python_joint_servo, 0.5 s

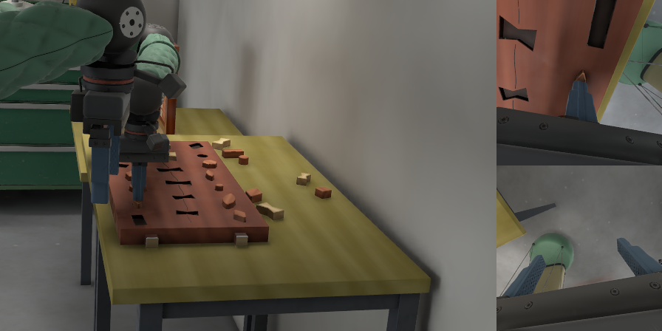R joints 96 88 -78 132 -77 103 -135, 494 -465 232, 0 0 -100, 0 -100 0, 110. L joints 82 44 -91 137 81 -89 13, 499 92 23, 0 0 -100, -98 -19 0, 0. Torso joints 628. Base. Camera 605 -1499 568, 7 96 -28, 100 -5 8
right.servo_j([1.680, 1.538, -1.353, 2.305, -1.350, 1.806, -2.348])
right.gripper.move(0.110)
left.servo_j([1.428, 0.776, -1.595, 2.386, 1.406, -1.561, 0.235])
left.gripper.move(0.000)
torso.move(0.628)
base.move(0.000, 0.000, 0.000)

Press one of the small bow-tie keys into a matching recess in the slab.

right.servo_j([1.682, 1.543, -1.352, 2.312, -1.349, 1.806, -2.346])
left.servo_j([1.448, 0.872, -1.566, 2.424, 1.450, -1.574, 0.170])
left.gripper.move(0.040)
torso.move(0.629)
